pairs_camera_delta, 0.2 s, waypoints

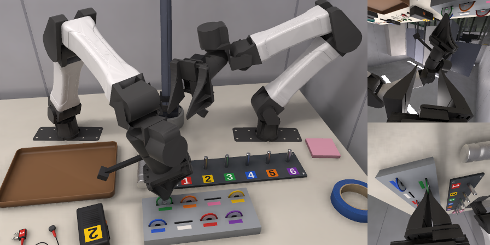R -44 164 761, 41 70 59, -12 -60 79, 2. L -9 -24 791, -54 58 -61, 83 24 -51, 51. Camera 627, -1 -81 -58

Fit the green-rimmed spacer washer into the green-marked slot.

R: position x=+0 y=+1 z=+1 rotation rx=+0.1 ry=-0.1 rz=+0.2 grip=-2 | L: position x=+0 y=+0 z=+0
